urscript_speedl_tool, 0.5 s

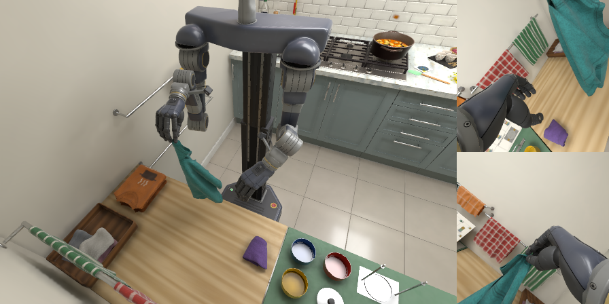R -214 538 544, -11 79 -61, -15 -62 -77, 0, tips 15 38 125, 23 50 126, 4 48 125, -13 47 122, -28 49 109. L 28 736 459, -15 98 -8, 86 17 48, 47, tips 15 -16 125, 21 -78 125, 4 -78 125, -13 -78 122, -28 -80 109. Base. Camera 1899, -4 75 66, 100 6 0

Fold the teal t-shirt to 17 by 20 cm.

speedl(in_tool([0.004, -0.002, -0.004, 0.00, 0.00, 0.00]), a=5) # right
rq_move(255) # right
set_thumb([0.000, 0.000, 0.000]) # right
set_index([0.000, 0.000, 0.000]) # right
set_middle([0.000, 0.000, 0.000]) # right
set_ring([0.000, 0.000, 0.000]) # right
set_little([0.000, 0.000, 0.000]) # right
speedl(in_tool([0.001, 0.005, -0.002, 0.00, 0.00, 0.00]), a=5) # left
rq_move(130) # left
set_thumb([0.000, 0.000, 0.000]) # left
set_index([0.000, 0.000, 0.000]) # left
set_middle([0.000, 0.000, 0.000]) # left
set_ring([0.000, 0.000, 0.000]) # left
set_little([0.000, 0.000, 0.000]) # left
set_base([-0.001, 0.001, 0.001])
